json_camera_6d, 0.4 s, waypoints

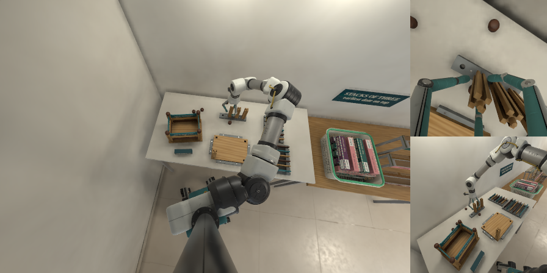R 198 -195 1209, 1 38 92, 99 14 -6, 43, tips 0 -27 199, 24 14 199, -24 14 199. Base. Camera 1134, 0 -38 -92
{"arm": {"position": [0.198, -0.195, 1.209], "rotation": [0.150, -0.913, 0.380, 0.989, 0.136, -0.063], "gripper": 0.043, "thumb": [0.000, -0.027, 0.199], "index": [0.024, 0.014, 0.199], "middle": [-0.024, 0.014, 0.199]}, "base": [0.000, 0.000, 0.000]}

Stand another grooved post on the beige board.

{"arm": {"position": [0.199, -0.195, 1.211], "rotation": [0.150, -0.914, 0.377, 0.989, 0.137, -0.061], "gripper": 0.043, "thumb": [0.000, -0.027, 0.199], "index": [0.024, 0.013, 0.199], "middle": [-0.024, 0.014, 0.199]}, "base": [0.000, 0.000, 0.000]}
